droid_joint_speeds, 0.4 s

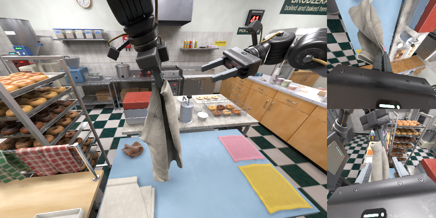R joints 134 66 -104 104 -24 56 -93, 468 -240 1575, 8 94 -32, 97 0 25, 59. L joints 141 0 -92 79 -72 36 77, 482 -81 1546, 28 -33 -90, 91 -21 36, 3. Torso joints 943. Base. Head -12 32. Camera 138 -18 1662, 83 -17 -52, -20 -98 0

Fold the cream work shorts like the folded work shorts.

[0.00, 0.00, 0.00, 0.00, 0.00, 0.00, 0.00, 0.46, 0.00, 0.00, 0.00, 0.01, -0.01, -0.01, 0.02, 1.00, 0.000, 0.000, 0.000, 0.000, 0.00, 0.00]
